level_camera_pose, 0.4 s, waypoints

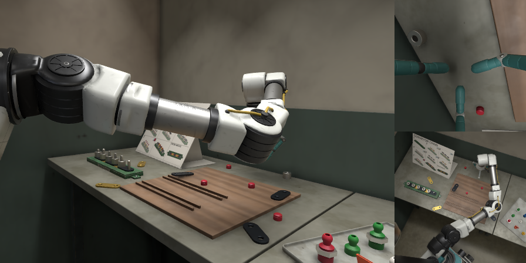R 229 242 960, 15 98 15, -98 13 13, 37, tips 0 -25 168, 21 13 167, -21 12 167. Base. Camera 285, 0 13 99, 100 -2 0
R557561490515598515402513513037t500500500i500500500m500500500 B500500500

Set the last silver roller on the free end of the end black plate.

R580566489519597517405513529036i501500500m501500500
